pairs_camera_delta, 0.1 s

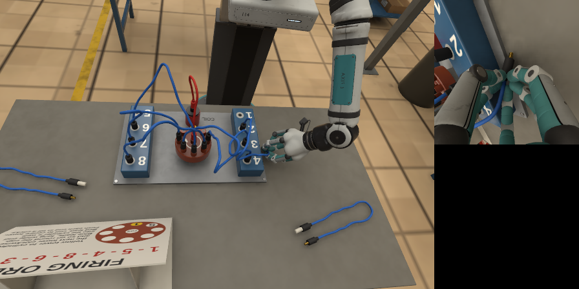R 182 21 841, -64 21 74, 10 98 -19, 12, tips 0 -14 145, 13 -4 145, 7 10 145, -8 13 145, -14 -6 146. Base. Camera 1537, 12 -53 -84

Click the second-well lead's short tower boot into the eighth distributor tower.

position x=+4 y=-3 z=+1 rotation rx=+2.4 ry=-0.4 rz=-7.2 grip=+4 thumb thumb_x=+0 thumb_y=-2 thumb_z=+1 index index_x=+1 index_y=-1 index_z=+1 middle middle_x=+3 middle_y=+3 middle_z=+2 ring ring_x=-2 ring_y=+0 ring_z=+1 little little_x=-2 little_y=+1 little_z=+1 | base forward=+0 left=+0 turn_left=+0.0
